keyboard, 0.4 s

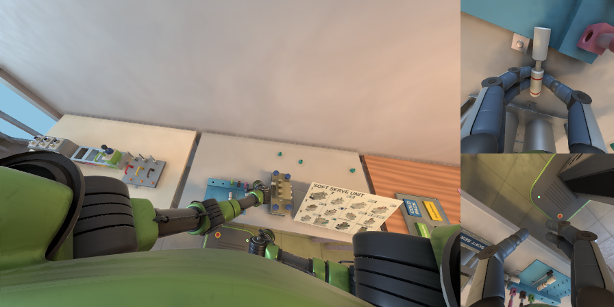R 167 947 25, 0 100 0, -82 0 -58, 26, tips 0 -22 145, 12 21 147, -12 21 146. L 168 1011 288, 0 100 0, -9 1 100, 14, tips 0 15 145, 12 -16 146, -12 -16 146. Base. Camera 1022, 0 86 51, 100 0 0

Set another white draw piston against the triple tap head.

L> d13 r1 s6 e1 x14
